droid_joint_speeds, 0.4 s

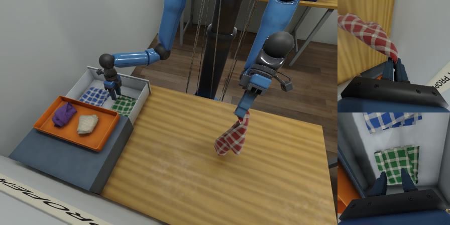R joints 38 12 98 7 -102 -128, 456 -475 122, 20 1 -98, -98 -3 -20, 39. L joints -3 21 136 9 -110 -84, 561 159 419, 72 -18 -67, 68 1 73, 10. Torso joints 748. Base. Camera 909 60 885, -49 -22 -84, -35 94 -4

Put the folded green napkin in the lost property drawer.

[0.03, 0.00, 0.05, -0.02, -0.07, -0.03, 0.58, 0.00, 0.00, 0.00, 0.00, 0.00, 0.00, 0.92, 0.000, 0.000, 0.000, 0.000]
